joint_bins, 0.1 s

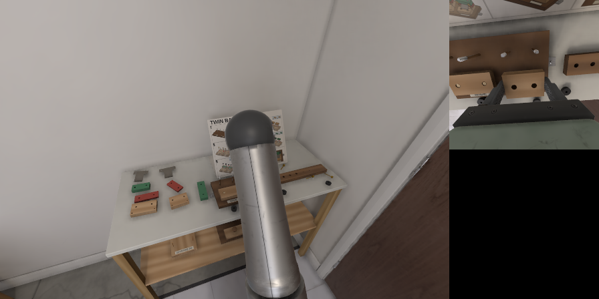R joints 0 37 -30 99 22 50 -39, 532 -201 60, -1 0 -100, -1 -100 0, 79. Torso joints 451. Base. Camera 16 123 677, 77 -25 -59, -31 -95 0

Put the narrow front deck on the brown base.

128 129 128 128 128 127 128 158 128 128 128 128
